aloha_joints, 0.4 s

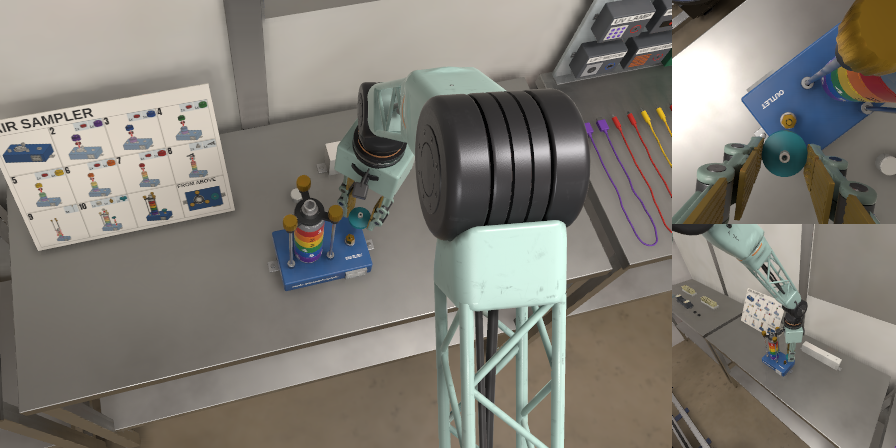R joints 8 48 97 3 37 34, 832 -104 994, -3 4 -100, 71 71 1, 44. Torso joints 265. Base. Camera 318 148 2151, 39 -15 -91, -25 -97 5
[0.142, 0.841, 1.692, 0.054, 0.644, 0.601, 0.25, 0.265, 0.000, 0.000, 0.000]

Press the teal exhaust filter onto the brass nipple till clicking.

[0.123, 0.839, 1.730, 0.072, 0.626, 0.604, 0.17, 0.265, 0.000, 0.000, 0.000]
